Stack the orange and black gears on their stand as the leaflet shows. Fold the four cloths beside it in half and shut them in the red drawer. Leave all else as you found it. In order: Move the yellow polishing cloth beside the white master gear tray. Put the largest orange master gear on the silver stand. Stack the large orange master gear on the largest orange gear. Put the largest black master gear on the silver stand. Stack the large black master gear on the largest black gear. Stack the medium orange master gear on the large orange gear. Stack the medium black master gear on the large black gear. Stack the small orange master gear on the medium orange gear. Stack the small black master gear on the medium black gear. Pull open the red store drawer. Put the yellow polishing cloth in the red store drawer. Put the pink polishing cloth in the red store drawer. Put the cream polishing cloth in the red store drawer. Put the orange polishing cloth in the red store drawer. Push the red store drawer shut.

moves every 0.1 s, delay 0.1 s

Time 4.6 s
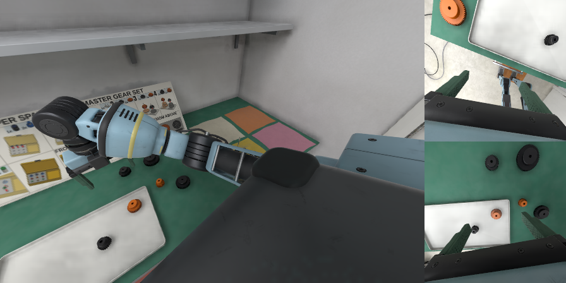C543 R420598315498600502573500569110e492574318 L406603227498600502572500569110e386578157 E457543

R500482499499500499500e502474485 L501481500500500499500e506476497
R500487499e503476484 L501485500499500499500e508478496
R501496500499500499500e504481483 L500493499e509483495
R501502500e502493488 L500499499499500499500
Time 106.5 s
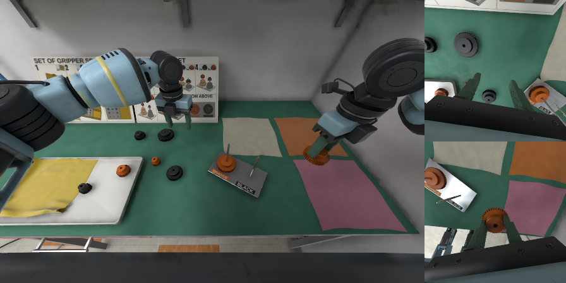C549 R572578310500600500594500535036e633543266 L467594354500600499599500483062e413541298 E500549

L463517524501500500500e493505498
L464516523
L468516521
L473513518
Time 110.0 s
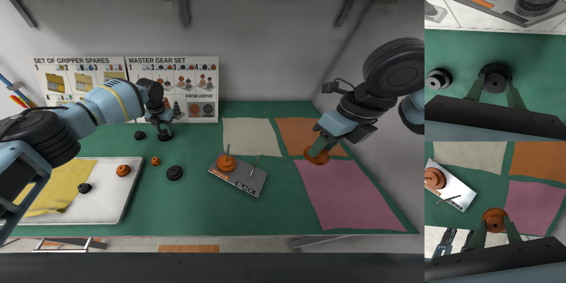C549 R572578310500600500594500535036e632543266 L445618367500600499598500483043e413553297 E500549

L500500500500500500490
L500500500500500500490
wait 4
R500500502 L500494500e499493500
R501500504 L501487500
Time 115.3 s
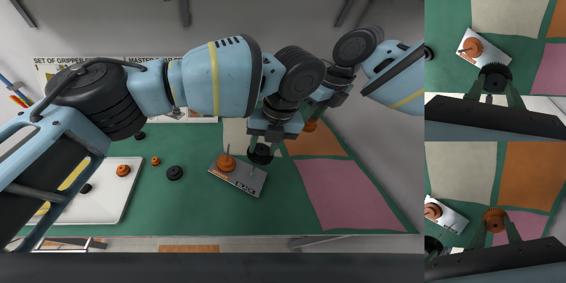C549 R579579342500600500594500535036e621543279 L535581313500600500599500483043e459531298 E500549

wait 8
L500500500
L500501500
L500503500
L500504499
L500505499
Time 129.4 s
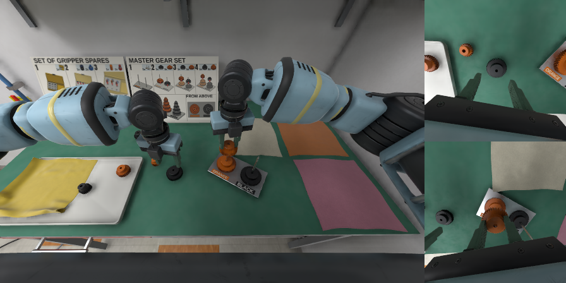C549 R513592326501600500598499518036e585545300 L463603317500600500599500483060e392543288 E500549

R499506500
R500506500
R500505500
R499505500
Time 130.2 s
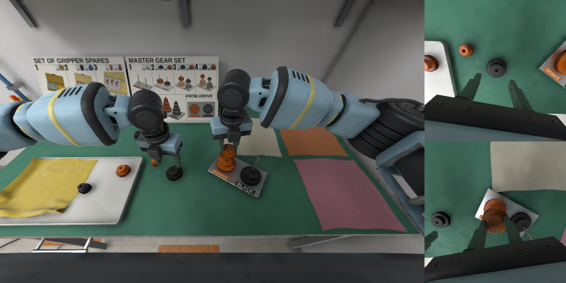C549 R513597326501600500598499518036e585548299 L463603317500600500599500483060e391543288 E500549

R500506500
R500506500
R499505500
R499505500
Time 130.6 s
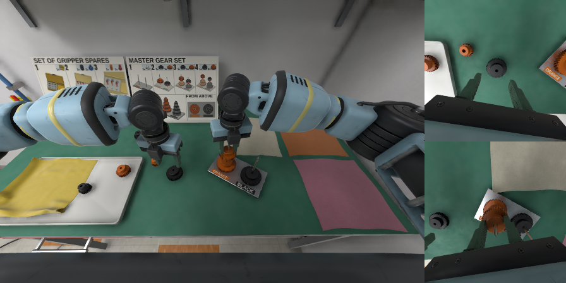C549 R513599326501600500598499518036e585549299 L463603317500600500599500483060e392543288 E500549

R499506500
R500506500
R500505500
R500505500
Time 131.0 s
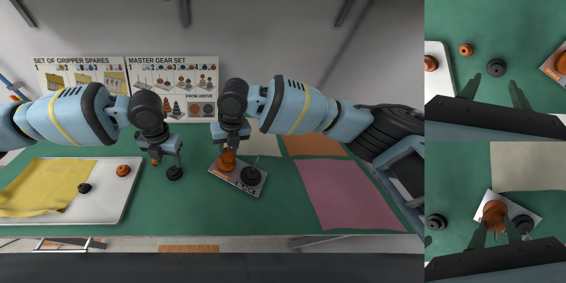C549 R513602326501600500598499518036e585550299 L463603317500600500599500483060e392543288 E500549

R500506500
R499506500
R500505500
R500505500
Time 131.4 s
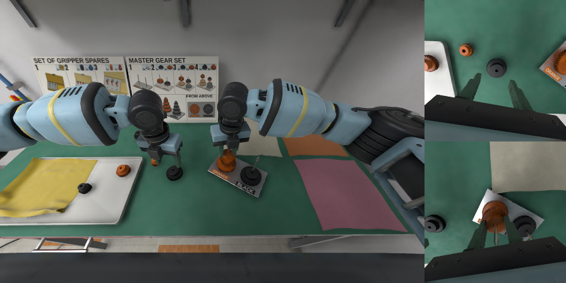C549 R513604326501600500598499518036e585552299 L463603317500600500599500483060e392543288 E500549

R500506500e500500500
R500506500e500499500
R500504500
R500504500
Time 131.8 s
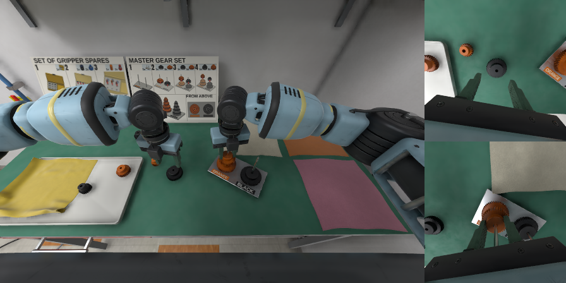C549 R513607326501600500598499518036e585552299 L463603317500600500599500483060e392543288 E500549

R500504500
hold
R500501500
hold
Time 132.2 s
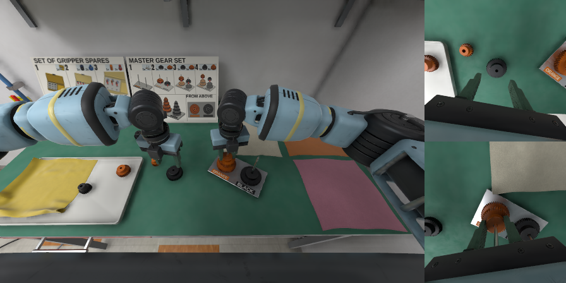C549 R513608326501600500598499518036e585553299 L463603317500600500599500483060e392543288 E500549

hold
R500500500500501500516
hold
hold
hold
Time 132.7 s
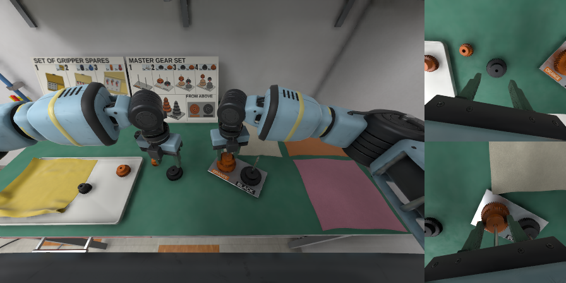C549 R513608326501600500598499517052e585553299 L463603317500600500599500483060e392543288 E500549

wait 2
R500495500 L501500501
R500488500 L501501501
R500479500 L501503501
R500472500 L501504501
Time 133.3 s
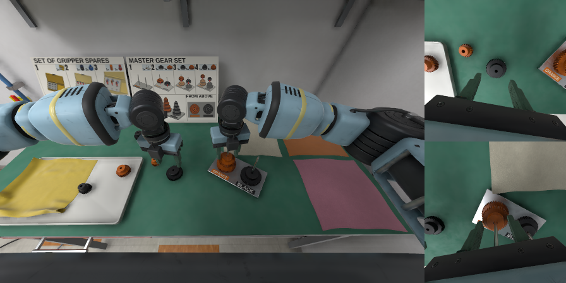C549 R513605326501600500598499517052e585552299 L464603318500600500599500483060e392544288 E500549

R501464501 L501505501
R502460502 L501506501
R507463504500499500500 L501507501
R514470507500498500500e507482498 L501508501
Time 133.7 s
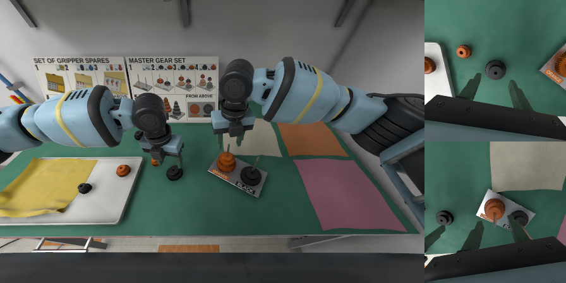C549 R514589326501600500598499518052e585545299 L464605318500600500599500483060e392545289 E500549

R523480512500498500500e515487495 L501508500
R530488516499497500500e518493494 L501508500501499500500
R536495519499497500500e520498493 L500508500
R538497520500497500500e522499491 L500508500500500500500
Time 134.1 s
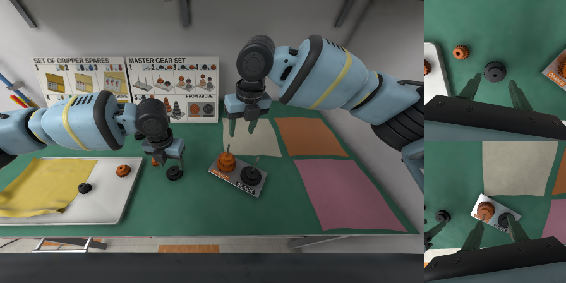C549 R524582332500600500598500521052e591539298 L465609318500600500599500484060e393546289 E500549

R540497519500496500500 L500508500
R541498516500496500500 L500509500
R542500511500497500500 L500508500
R542500507500497500500 L500506500
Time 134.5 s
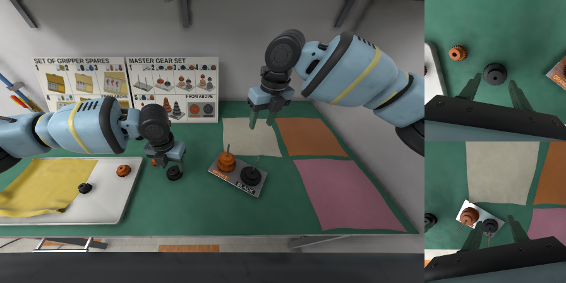C549 R542581340500600500596500527052e600540294 L464613318500600500599500483060e393548289 E500549

R543500502500497500500 L500506499
R544500499500497500500e528499481 L500506500
R545500497500497500500 L500506500
R544500497500497500500 L500506500
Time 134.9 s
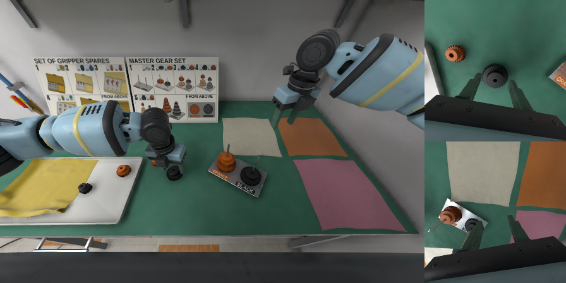C549 R561581341500600500595501531052e612541287 L464616319500600500599500483060e393550289 E500549

R539501497500498500500 L500506500
R533500498500498500500 L500504500
R524499499500498499500 L500503500
R515500499
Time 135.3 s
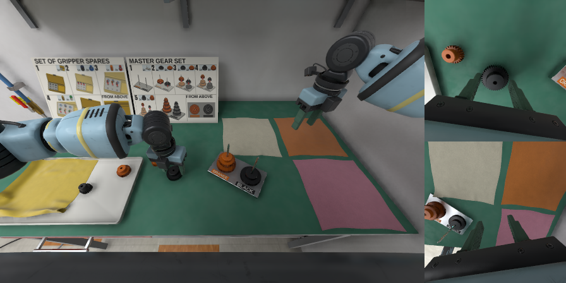C549 R577581340499600500594501534052e621542279 L464618319500600500599500483060e393551289 E500549

R507500499 L499501500
R502500500500500500500
hold
R500500500
L500500500500500500460
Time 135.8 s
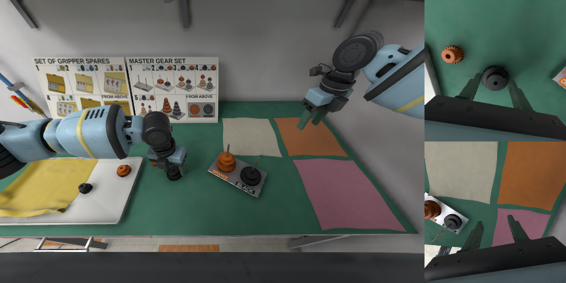C549 R579581340500600500594500535052e623542278 L464618318500600500599500483060e393551289 E500549

L500500500500500500460
L500500500500500500460
L500500500500500500461
hold
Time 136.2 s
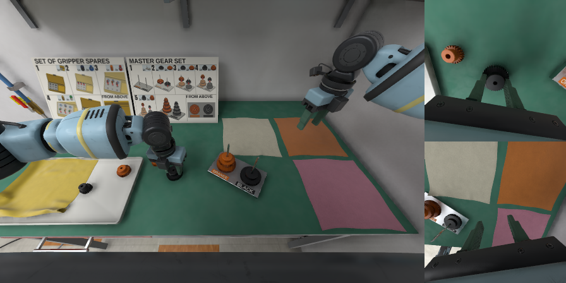C549 R579581340500600500594500535052e623542278 L464618318500600500599500483037e393551289 E500549

hold
L500495500
L500488500
L501478501
L502470500
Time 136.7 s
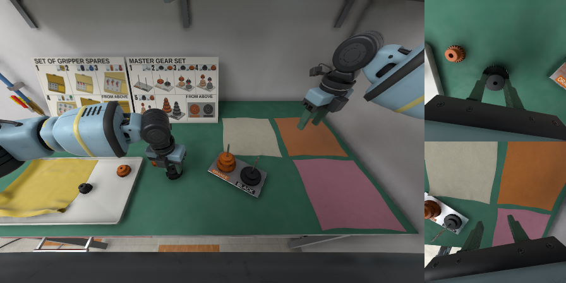C549 R579581340500600500594500535052e623542278 L464615318500600500599500483037e393550289 E500549

L506464499e502481503
Re501497500 L510462498e507479505
L518462497e514480508
L524464496e520481510
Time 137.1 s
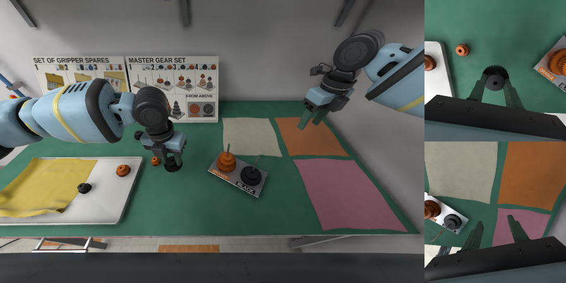C549 R579581339500600500594500535052e623541277 L468599318500600500599500483037e394542290 E500549

L529467495
L531469494
L534472495
L535476496
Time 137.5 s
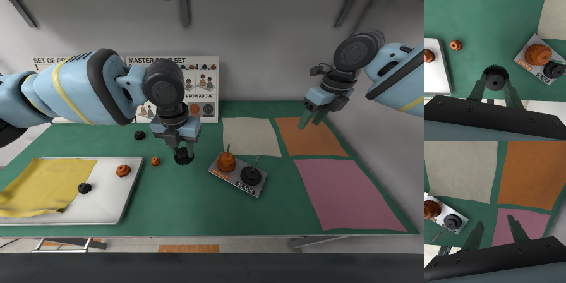C549 R579581339500600500594500535052e623540277 L480585315500600500599500483037e404535294 E500549

L538483496
L541489497e539490509
L544494498e542493508
L545497499e543495506
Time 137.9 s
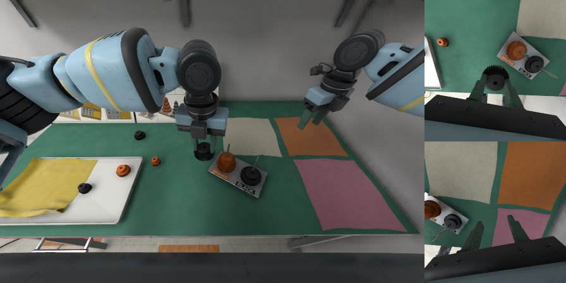C549 R579581339500600500594500535052e623540277 L497578313500600500599500483037e419530299 E500549

L545499499e543498504
L546500499e543497501
L546501499
L544501500
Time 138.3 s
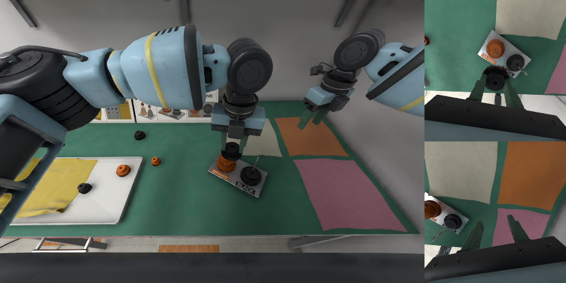C549 R579581339500600500594500535052e623540277 L517578313500600500599500483037e438529300 E500549

L539503500
L533504500
L524504500
L515503500
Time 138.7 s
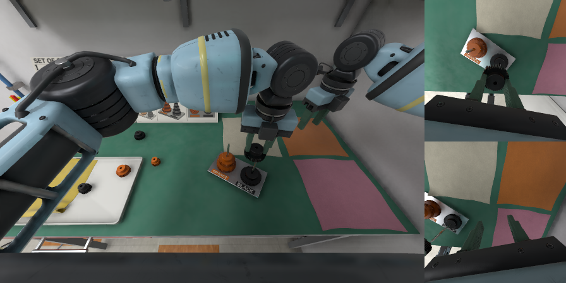C549 R579581339500600500594500535052e623540277 L533579313500600500599500483037e455530299 E500549

L507501500
L502500500
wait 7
L500500500
L500501500
L500502500
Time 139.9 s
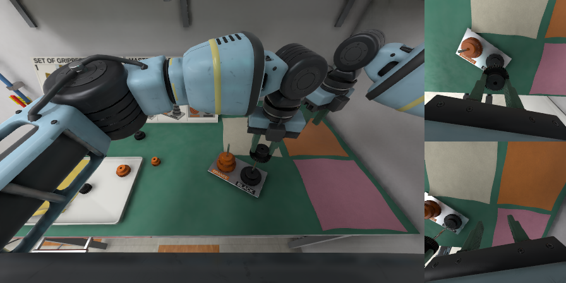C549 R579581339500600500594500535052e623540277 L536580313500600500599500483037e459531298 E500549

L500503500
L500504500
L500505500
L500505500
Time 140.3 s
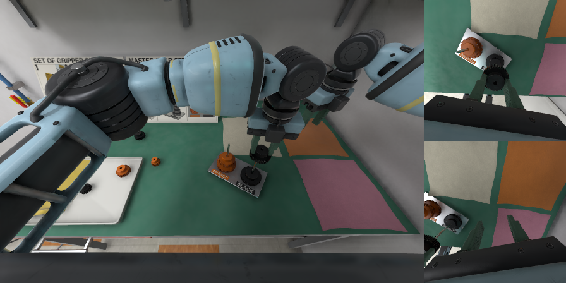C549 R579581339500600500594500535052e623540277 L536581313500600500599500483037e459531298 E500549

L500505500
L500505500
L500505500
L500505500
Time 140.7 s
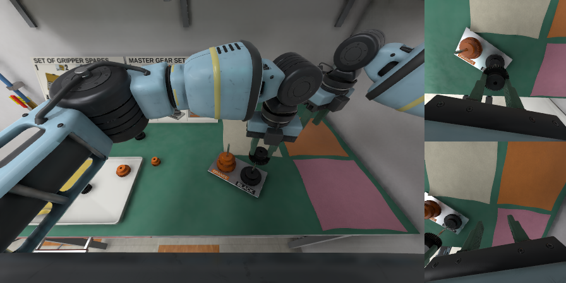C549 R579581339500600500594500535052e623540277 L536583313500600500599500483037e459533298 E500549

L500505500
L500506500
L500506500
L500506500
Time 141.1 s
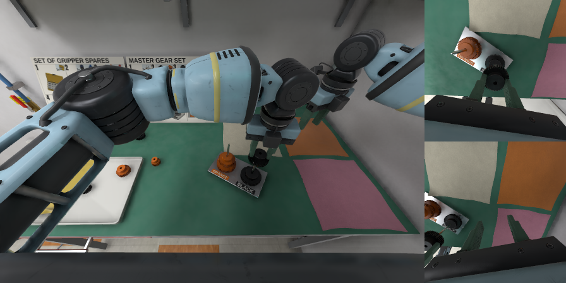C549 R579581339500600500594500535052e623540277 L536586313500600500599500483037e459534298 E500549

L500505500
L500505500e500499500
L500505500
L500505500
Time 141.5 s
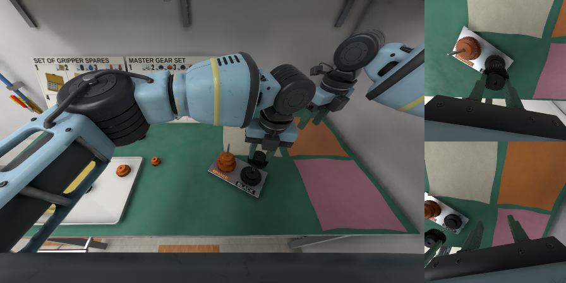C549 R579581339500600500594500535052e623540277 L536588313500600500599500483037e459535298 E500549

L500505500
L500505500
L500505500
L500506500
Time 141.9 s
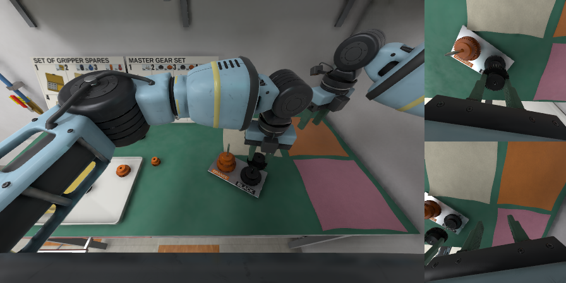C549 R579581339500600500594500535052e623540277 L536590313500600500599500483037e459536299 E500549

L500506500
L500505500
L500505500
L500506500
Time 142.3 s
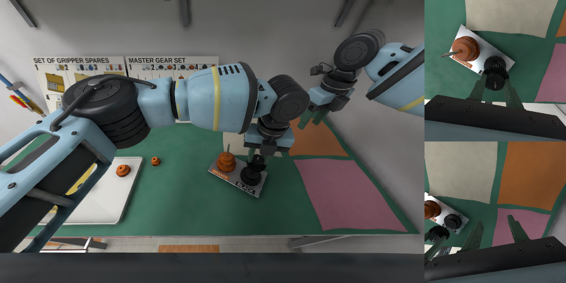C549 R579581339500600500594500535052e623540277 L536593313500600500599500483037e459537299 E500549

L500506500
L500505500
L500505500
L500505500
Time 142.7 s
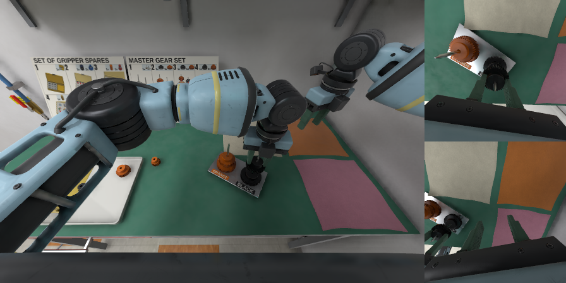C549 R579581339500600500594500535052e623540277 L536595313500600500599500483037e459539299 E500549

L500505500
L500505500
L500505500
L500506500
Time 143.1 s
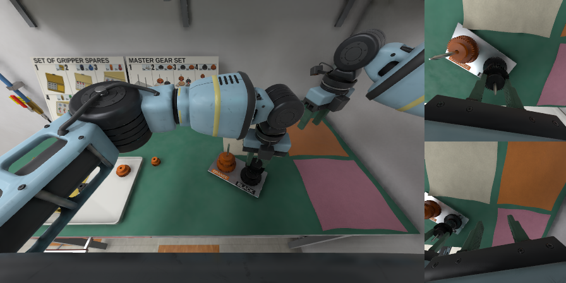C549 R579581339500600500594500535052e623540277 L536598313500600500599500483037e459540299 E500549

L500506500
L500505500
L500505500
L500505500
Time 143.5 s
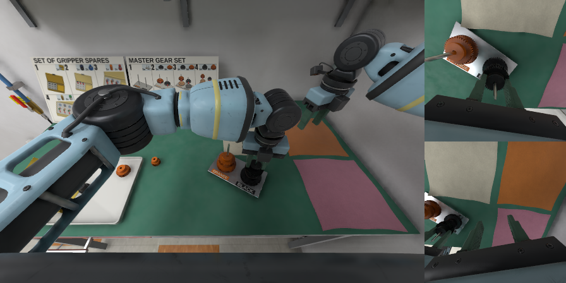C549 R579581339500600500594500535052e623540277 L536600313500600500599500483037e459541299 E500549

L500505500
L500505500
L500506500
L500506500
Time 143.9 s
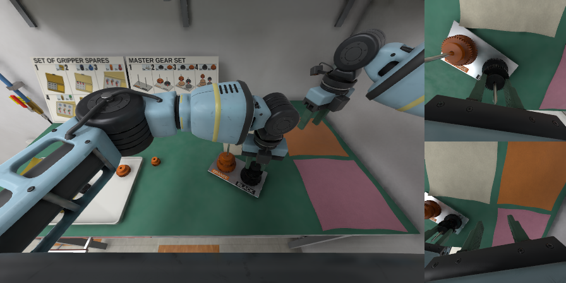C549 R579581339500600500594500535052e623540277 L536602313500600500599500483037e459543299 E500549

L500505500
L500504500
L500504500
L500504500
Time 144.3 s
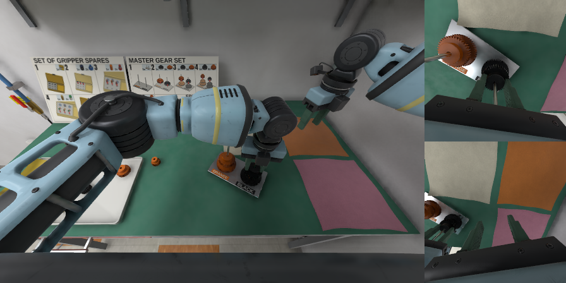C549 R579581339500600500594500535052e623540277 L536605313500600500599500483037e459544299 E500549

L500503500
hold
hold
hold
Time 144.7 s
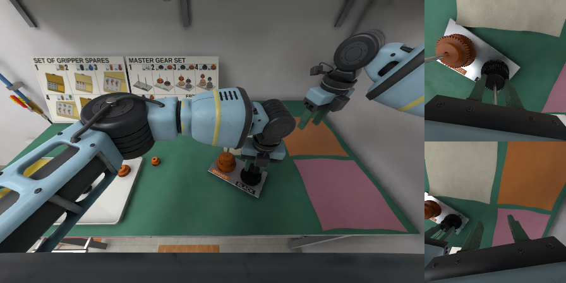C549 R579581339500600500594500535052e623540277 L536606313500600500599500483037e459545299 E500549

L500500500500500500516
hold
hold
hold
hold
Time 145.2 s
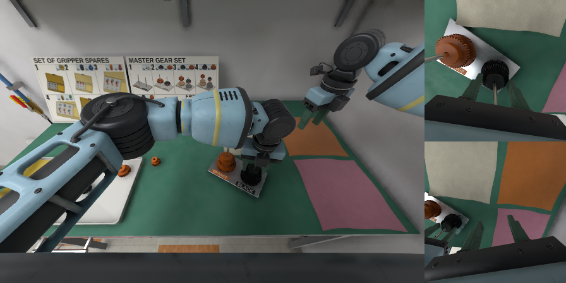C549 R579581339500600500594500535052e623540277 L536606313500600500599500483053e459545299 E500549

hold
L500495500e501493500
L500488500
L500478500
L500470501
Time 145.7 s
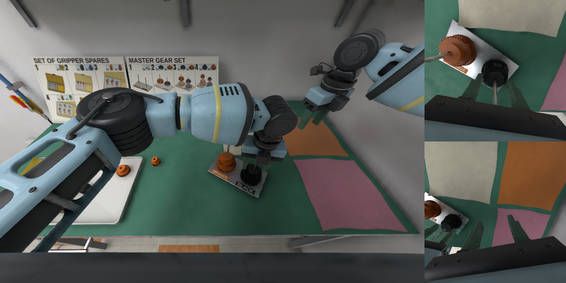C549 R579581339500600500594500535052e623540277 L536603313500600500599500483053e459543299 E500549

L499463501
L496461501
L488466501
L480474501e481484503
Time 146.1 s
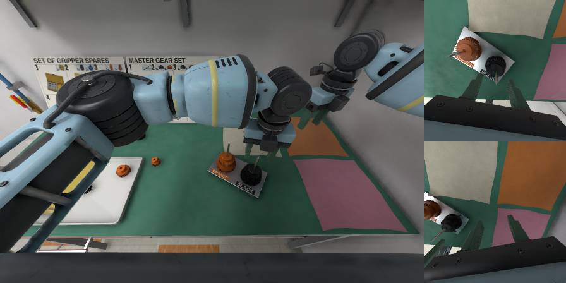C549 R579581339500600500594500535052e623540277 L534587313500600500599500483053e458536299 E500549

L470485502e470487504
L461493502500500500497
L456498502
L454502502499500501500
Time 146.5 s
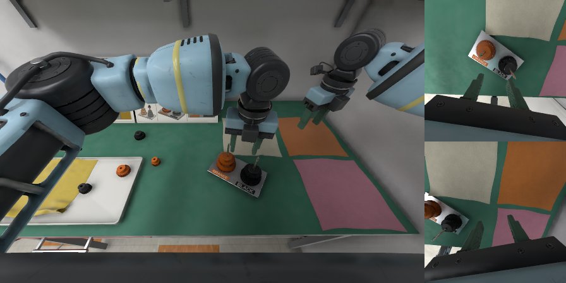C549 R579581339500600500594500535052e623540277 L520581314501600501599499483050e446530300 E500549

L454502503
L455502502
L455504502e456500494
L455506502
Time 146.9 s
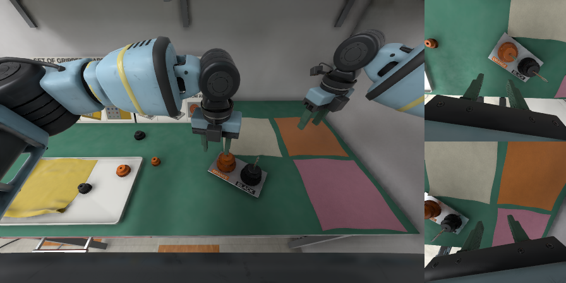C549 R579581339500600500594500535052e623540277 L501582315500600500599500483050e427532300 E500549

L455508502
L455510502
L456511502
L456512502
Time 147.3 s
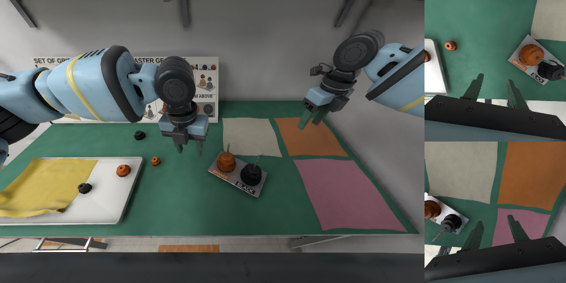C549 R579581339500600500594500535052e623540277 L481586316500600500599500483050e408534296 E500549

L456512502
L456512503e464505480
L456512503e465504478
L456512502e466506476
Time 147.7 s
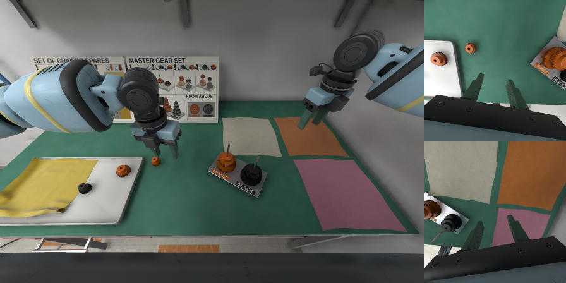C549 R579581339500600500594500535052e623540277 L462591317500600500599500483050e392537288 E500549

L456512502e468507475
L456512502e473506476
L456512502e473506474
L456511503e476505474
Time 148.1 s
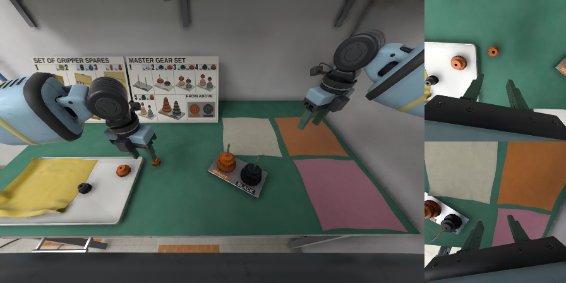C549 R579581339500600500594500535052e623540277 L443596318500600500599500483050e379540278 E500549

L456512503500500500500e478505474
L457512503
L461511502
L467508502
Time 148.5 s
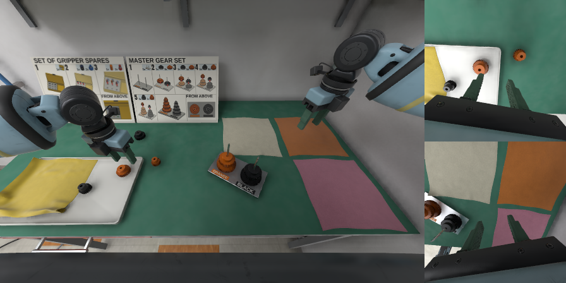C549 R579581339500600500594500535052e623540277 L424601319500600500599500483050e369542266 E500549

L476506501
L485504501
L493502501
hold
